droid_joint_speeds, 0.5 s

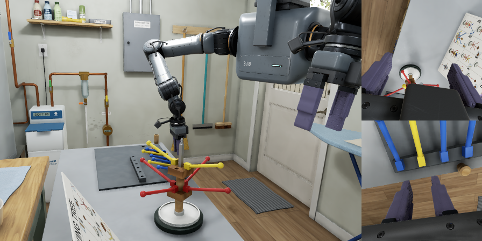R joints 79 58 -123 124 -56 -22 -8, 271 -271 115, -8 3 -100, -38 -92 0, 32. L joints 135 55 -137 94 -72 24 -155, 521 413 433, 12 -10 -99, 98 -15 14, 94. Torso joints 780. Base. Camera 1037 610 550, -64 -73 -24, -76 65 4

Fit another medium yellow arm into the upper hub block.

[-0.07, 0.00, -0.01, -0.07, 0.08, -0.02, -0.11, 0.66, 0.00, 0.00, 0.00, 0.00, 0.00, 0.00, 0.00, 0.00, 0.000, 0.000, 0.000, 0.000]
